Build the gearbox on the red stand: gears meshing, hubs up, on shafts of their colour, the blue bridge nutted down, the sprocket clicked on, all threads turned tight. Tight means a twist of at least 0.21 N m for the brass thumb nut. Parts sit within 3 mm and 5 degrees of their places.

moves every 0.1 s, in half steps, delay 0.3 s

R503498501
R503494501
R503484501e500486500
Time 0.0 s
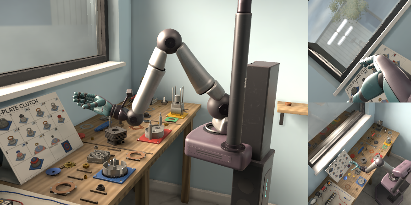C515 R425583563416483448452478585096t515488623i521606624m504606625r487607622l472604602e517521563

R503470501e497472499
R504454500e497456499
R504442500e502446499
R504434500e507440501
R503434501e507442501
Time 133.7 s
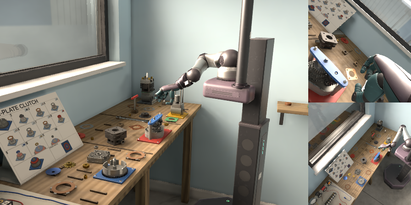C515 R515618674471596501404471502016t516524606i517568606m506544573r490540564l478540558e588564757

R523578558497486472500e498446496
R516558539498492483500
R512540523497496490500
R507526510
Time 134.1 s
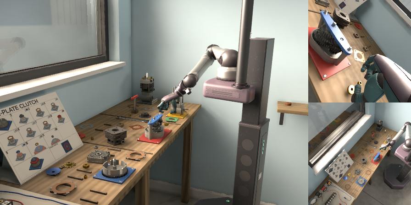C515 R521637688491600501401492485022t516521606i517572607m506544574r490540566l478539560e599549759

R505518504
hold
hold
hold
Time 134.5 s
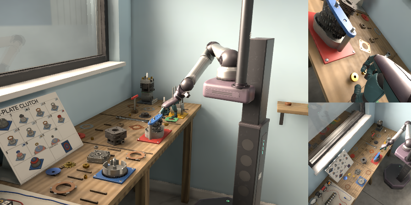C515 R524646694500600500402500482022t516521606i517573607m506544574r490540566l478539560e598546759

R494508497
R487518496503498501500
R484526495
R486530494
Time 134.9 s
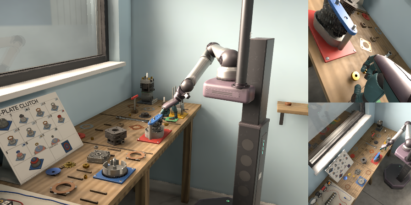C515 R524647694500600499402500482022t516521606i517573607m506544574r490540566l478539560e598548759

R493528495e490534498
R498524496
R500516500
R500510500
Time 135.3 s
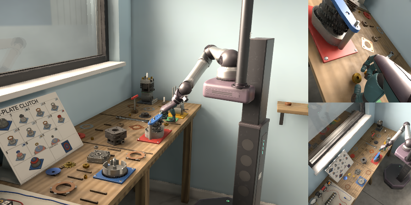C515 R521652693500600500402500481022t516521606i517573607m506544574r490540566l478539560e595551759

hold
hold
hold
Rt501505500i501495500
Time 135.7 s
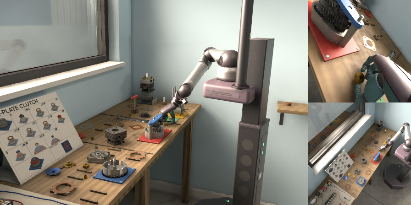C515 R521655693499600500402500481022t516521606i517573607m506544574r490540566l478539560e595555759

hold
hold
Ri500495500
Rt500501500i500495500
Ri500498500
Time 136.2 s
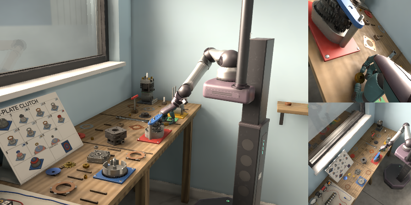C515 R521655693499600500402500481016t517525606i517569607m506544574r490540566l478539560e595556759

Rt500501499i501498498m500500499l501500499
Rt500506498i501494497m500500497r500500497l501500497
R502498499t501509497i502491496
R502492499m500500497r500500497
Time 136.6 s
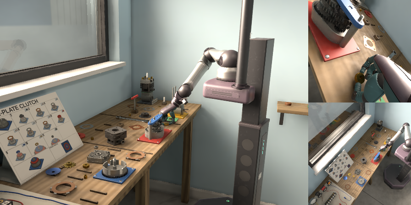C515 R521655693499600500402500481014t517526606i518566608m506544574r490540566l478539560e595555759

R502480499500498500500t501511496i501489496m500500497r500500497l501500498
R503458496502490504500i501489496m500500497l501500498e507462501
R502436495504478512500m500500497r500500497l500500498e521444501
R501410488511456526500m500500497r500500497l500500498
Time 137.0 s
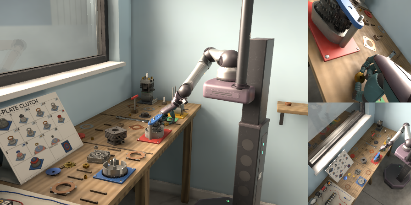C515 R521654693499600500402500481012t517527606i518565607m506544570r490540562l479539556e594554759

R501394477518434538500
R497388463523416544500m500500497r500501497l500501498
R492400450527408542500
R486418438530404536500
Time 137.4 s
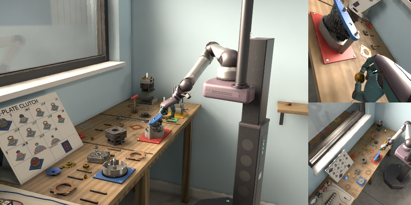C515 R520642692489599504407491464012t517528606i517565608m506544567r490540559l479539554e597546759

R478432428531402529500m500501498r500501499l500501499
R474450419533400521500
R468462413533400512500
R465476408535398502500r499501499l500501499e345400398
